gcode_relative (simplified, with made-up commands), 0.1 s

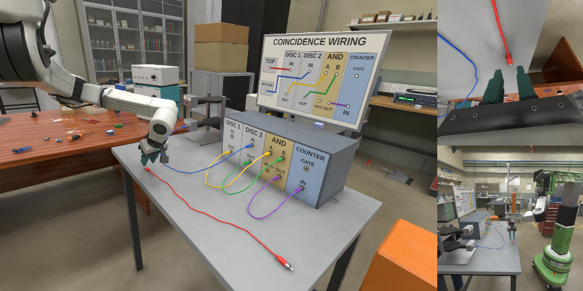R 703 109 53, 11 54 -84, -98 19 0, 27. Base. Camera 186 -531 457, 79 48 -39, 54 -84 5

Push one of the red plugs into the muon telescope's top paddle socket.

G91 G1 X0.2 Y2.9 Z-9.1 A-0.2 B0.1 C0.0 S27.4
